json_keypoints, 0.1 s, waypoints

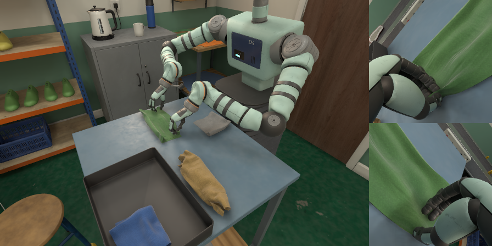R 523 -133 14, 5 0 -100, 100 7 5, 20, tips 12 22 104, 18 55 105, 4 55 105. L 526 66 13, 5 -1 -100, -100 7 -5, 0, tips 14 -37 100, 18 -49 103, 3 -51 103. Base. Camera 858 672 576, -41 -68 -60, -85 52 -1
{"right": {"points": [516.7, -133.2, 133.4, 502.9, -134.7, 12.5, 542.4, -131.9, 14.5], "thumb": [12.4, 22.3, 104.2], "index": [17.7, 54.6, 105.2], "middle": [3.6, 54.6, 105.3]}, "left": {"points": [519.9, 67.3, 132.5, 516.2, 66.8, 12.2, 536.2, 65.4, 13.2], "thumb": [14.4, -37.2, 100.4], "index": [17.9, -48.9, 103.1], "middle": [3.2, -50.6, 103.1]}, "base": [0.0, 0.0, 0.000]}

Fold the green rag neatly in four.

{"right": {"points": [518.2, -132.5, 131.4, 513.2, -133.4, 11.1, 534.1, -131.9, 12.0], "thumb": [12.5, 25.4, 104.2], "index": [17.7, 49.6, 105.2], "middle": [3.6, 49.6, 105.3]}, "left": {"points": [523.2, 66.9, 132.6, 519.5, 66.4, 12.2, 539.5, 65.1, 13.3], "thumb": [15.3, -49.4, 94.5], "index": [16.9, -37.4, 99.1], "middle": [4.2, -46.3, 101.7]}, "base": [-0.1, -0.5, 0.000]}
